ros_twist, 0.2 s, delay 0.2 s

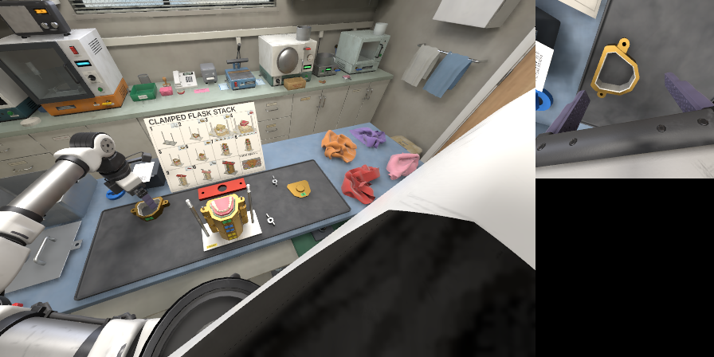R 775 117 105, -1 -1 -100, -91 -42 1, 110. Base. Camera 235 -44 609, 55 -37 -75, -56 -83 0

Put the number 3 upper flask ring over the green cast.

twist: {linear: {x: 0.015, y: 0.013, z: -0.039}, angular: {x: 0.00, y: 0.00, z: 0.00}}
gripper: {position: 0.110}
cmd_vel: {linear: {x: 0.000, y: 0.000}, angular: {z: 0.00}}
